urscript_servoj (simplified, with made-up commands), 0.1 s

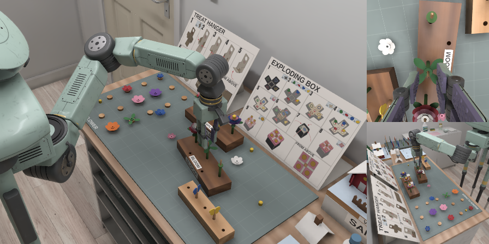R joints -40 113 78 104 64 95 29, 664 -137 124, 0 0 -100, -99 13 0, 26. Torso joints 612. Base. Camera 78 -826 955, 44 62 -65, 82 -57 1
servoj([-0.6951, 1.9793, 1.3543, 1.8152, 1.1215, 1.6606, 0.5148])
rq_move(201)
set_torso([0.612])
set_base([0.000, 0.000, 0.0000])

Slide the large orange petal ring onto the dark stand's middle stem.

servoj([-0.7756, 1.9961, 1.2949, 1.8445, 1.0816, 1.6976, 0.5262])
set_base([0.000, 0.000, 0.0001])
